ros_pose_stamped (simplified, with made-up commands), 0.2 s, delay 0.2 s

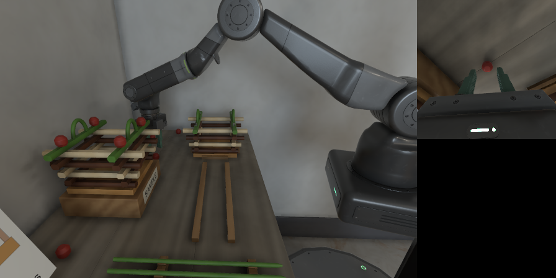R 768 -6 53, 0 0 -100, -23 -97 0, 42. Base. Camera 331 597 397, 31 -86 -40, -94 -34 -1
pose: {position: {x: 0.7685, y: -0.0064, z: 0.0525}, orientation: {x: -0.993, y: 0.115, z: -0.001, w: 0.002}}
gripper: {position: 0.0420}
base: {forward: 0.0000, left: 0.0000, turn_left: 0.000}

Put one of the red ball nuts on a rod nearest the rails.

pose: {position: {x: 0.7683, y: -0.0074, z: 0.0175}, orientation: {x: -0.993, y: 0.115, z: -0.001, w: 0.002}}
base: {forward: 0.0001, left: 0.0000, turn_left: 0.000}
